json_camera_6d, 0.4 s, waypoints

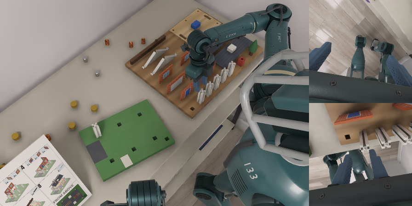R 173 -67 1202, 14 64 76, 67 -62 41, 34. L -21 299 820, 0 54 84, 18 -83 53, 110. Base. Camera 1114, 0 -54 -84
{"right": {"position": [0.173, -0.067, 1.202], "rotation": [-0.734, -0.448, 0.511, 0.666, -0.625, 0.409], "gripper": 0.034}, "left": {"position": [-0.021, 0.299, 0.820], "rotation": [-0.983, -0.154, 0.098, 0.182, -0.830, 0.527], "gripper": 0.110}, "base": [0.000, 0.000, 0.000]}

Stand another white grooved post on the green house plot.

{"right": {"position": [0.185, -0.064, 1.214], "rotation": [-0.701, -0.464, 0.542, 0.697, -0.606, 0.383], "gripper": 0.034}, "left": {"position": [-0.021, 0.299, 0.820], "rotation": [-0.983, -0.154, 0.097, 0.182, -0.829, 0.528], "gripper": 0.110}, "base": [0.000, 0.000, 0.000]}
